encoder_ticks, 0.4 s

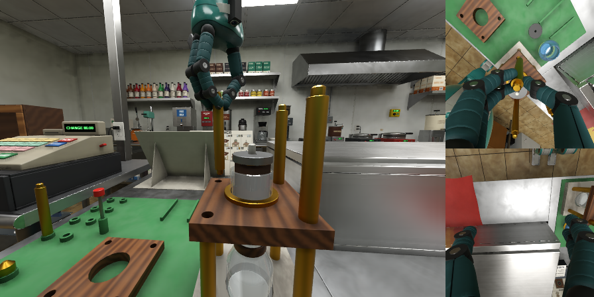R joints 104 89 -62 107 116 -109 -43, 377 -321 360, 0 0 -100, 0 100 0, 126, tips 0 -75 146, 12 74 147, -12 74 147. L joints 120 43 -81 84 -64 94 22, 454 34 321, 0 0 -100, 71 -71 0, 5, tips 0 11 144, 12 -11 146, -12 -11 145. Torso joints 479. Base. Head 5 7. Camera 200 8 275, 99 8 -13, 8 -100 0
3229,3058,1344,3261,3368,808,1562,126,0,-75,146,12,74,147,-12,74,147,3418,2538,1125,3006,1316,3116,2301,5,0,11,144,12,-11,146,-12,-11,145,479,0,0,2048,2102,2133

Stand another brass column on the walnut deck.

3227,3058,1343,3261,3367,808,1561,126,0,-75,146,12,74,147,-12,74,147,3413,2544,1119,3019,1316,3106,2304,0,0,-10,132,12,8,137,-12,7,137,480,0,0,2048,2102,2133
